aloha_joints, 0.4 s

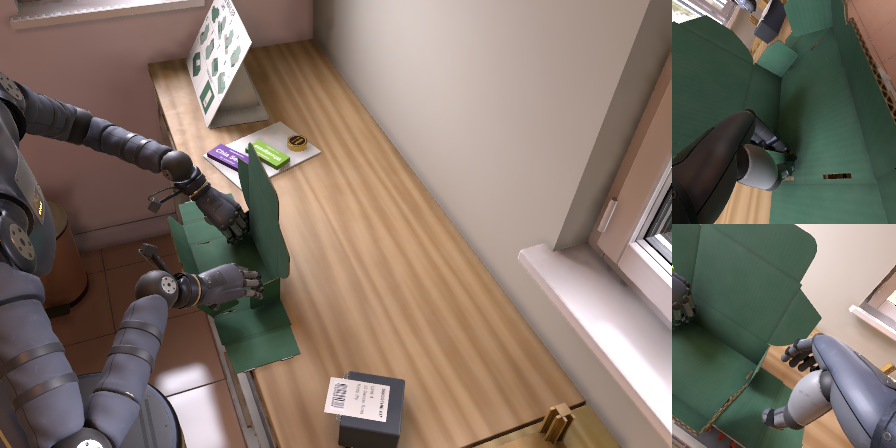R joints 17 62 -46 138 11 -56 67, 433 -167 942, 26 23 -94, 94 15 30, 70, tips 15 4 125, 21 89 126, 4 89 125, -13 89 121, -27 89 109. L joints 28 41 -54 109 42 -45 -17, 492 93 838, 33 0 -94, -39 91 -13, 0, tips 13 -37 124, 20 -50 125, 4 -51 124, -13 -51 122, -27 -52 110. Torso joints 737. Base. Camera 281 -1020 1945, 29 67 -69, 93 -37 4
[0.487, 0.722, -0.939, 1.907, 0.725, -0.779, -0.300, 0.00, 0.013, -0.037, 0.124, 0.020, -0.050, 0.125, 0.004, -0.051, 0.124, -0.013, -0.051, 0.122, -0.027, -0.052, 0.110, 0.301, 1.082, -0.803, 2.413, 0.196, -0.971, 1.178, 0.73, 0.015, 0.004, 0.125, 0.021, 0.089, 0.126, 0.004, 0.089, 0.125, -0.013, 0.089, 0.121, -0.027, 0.089, 0.109, 0.737, 0.000, 0.000, 0.000]

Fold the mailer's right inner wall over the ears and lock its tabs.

[0.482, 0.715, -0.948, 1.856, 0.749, -0.747, -0.321, 0.00, 0.017, -0.056, 0.116, 0.020, -0.040, 0.121, 0.004, -0.047, 0.122, -0.012, -0.048, 0.121, -0.028, -0.047, 0.108, -0.221, 1.128, -0.739, 2.419, -0.685, -0.965, 1.700, 0.72, 0.015, 0.004, 0.125, 0.021, 0.088, 0.125, 0.004, 0.089, 0.125, -0.013, 0.089, 0.121, -0.027, 0.089, 0.109, 0.735, 0.000, 0.000, 0.000]
